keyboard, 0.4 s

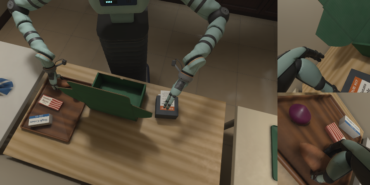R -494 873 439, 3 98 21, -17 21 -96, 40, tips 13 13 104, 18 64 105, 3 66 105. L 136 708 265, -13 97 -22, 49 26 83, 81, tips 13 10 103, 20 -89 104, 5 -89 105. Base. Camera 903, -2 92 39, 100 2 0

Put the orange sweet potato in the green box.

R> d2 r48 s2 x15 index 0 -1 0
